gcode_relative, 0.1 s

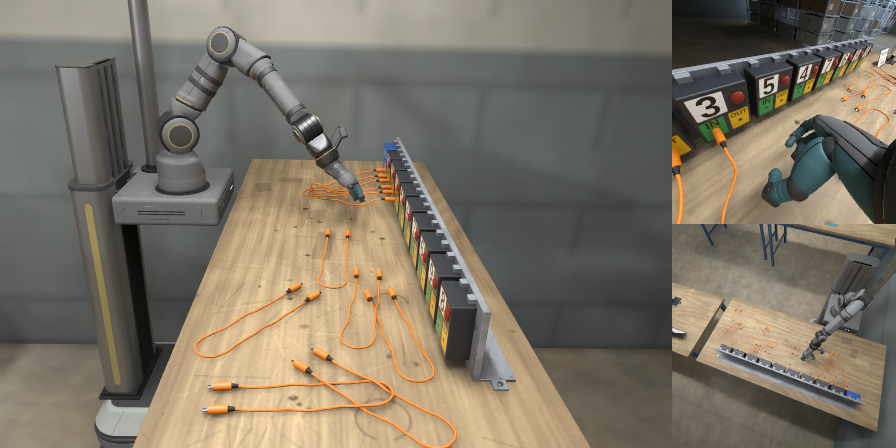R 546 -126 929, 40 39 -83, 43 -88 -21, 22, tips 14 16 91, 13 64 92, 6 36 62. Base. Camera 447 -1447 1422, 3 92 -40, 100 -2 3

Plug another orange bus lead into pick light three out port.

G91 G1 X-6.1 Y-10.8 Z-0.2 A0.0 B-1.2 C6.7 S22.3
